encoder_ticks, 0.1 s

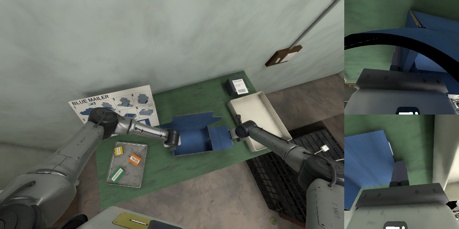R joints 55 38 -106 66 75 -45 17, 487 -330 22, 0 0 -100, 35 -94 0, 0. L joints 49 18 -109 87 47 -62 108, 349 43 26, 0 0 -100, 36 -93 0, 9. Torso joints 539. Base. Head 13 69. Camera 215 12 882, 35 8 -93, 23 -97 0
2668,2484,845,2799,2900,1530,2246,0,2604,2251,813,3035,2585,1340,3272,9,539,0,0,2048,2198,2831

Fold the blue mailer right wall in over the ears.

2656,2471,849,2777,2900,1538,2247,0,2600,2254,810,3034,2580,1342,3273,7,539,0,0,2048,2198,2830
